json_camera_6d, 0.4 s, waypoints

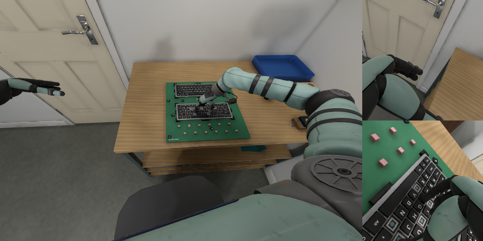R 119 -60 648, 5 53 85, -100 7 2, 45, tips 13 -1 103, 13 77 103, 5 37 62. L -346 -88 349, 66 -7 75, 71 37 -60, 81, tips 13 10 103, 18 -89 104, 3 -89 105. Camera 1360, 3 -54 -84
{"right": {"position": [0.119, -0.060, 0.648], "rotation": [0.049, 0.847, -0.530, -0.997, 0.070, 0.021], "gripper": 0.045, "thumb": [0.013, -0.001, 0.103], "index": [0.013, 0.077, 0.103], "middle": [0.005, 0.037, 0.062]}, "left": {"position": [-0.346, -0.088, 0.349], "rotation": [0.232, -0.926, -0.298, 0.712, 0.370, -0.597], "gripper": 0.081, "thumb": [0.013, 0.010, 0.103], "index": [0.018, -0.089, 0.104], "middle": [0.003, -0.089, 0.105]}}

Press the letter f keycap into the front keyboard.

{"right": {"position": [0.122, -0.062, 0.647], "rotation": [0.049, 0.846, -0.530, -0.995, 0.088, 0.048], "gripper": 0.036, "thumb": [0.013, 0.008, 0.093], "index": [0.013, 0.069, 0.092], "middle": [0.005, 0.037, 0.062]}, "left": {"position": [-0.347, -0.090, 0.351], "rotation": [0.232, -0.927, -0.296, 0.713, 0.369, -0.597], "gripper": 0.081, "thumb": [0.013, 0.010, 0.103], "index": [0.018, -0.089, 0.104], "middle": [0.003, -0.089, 0.105]}}
